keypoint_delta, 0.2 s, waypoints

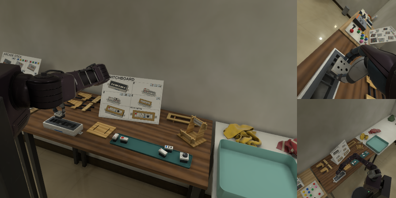R -487 611 1000, 0 100 0, -93 0 37, 39, tips 14 12 105, 20 64 105, 6 64 105, -9 36 47, -18 35 42. Base. Camera 722, 3 44 90, 100 -7 0

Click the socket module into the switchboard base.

R492515498486500507512500492t502525494i499487497m499488496r500500500l500500500 B500500500
